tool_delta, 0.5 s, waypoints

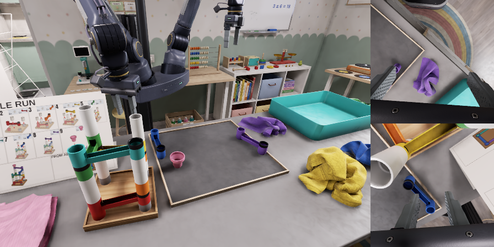R -190 277 560, 2 99 13, -98 0 19, 38. L 223 119 984, 0 100 0, 56 0 83, 110. Base. Camera 1298, 0 50 87, 100 -1 0

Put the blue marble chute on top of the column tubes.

R415437659496514441500 L500500500500500500500 B500500500
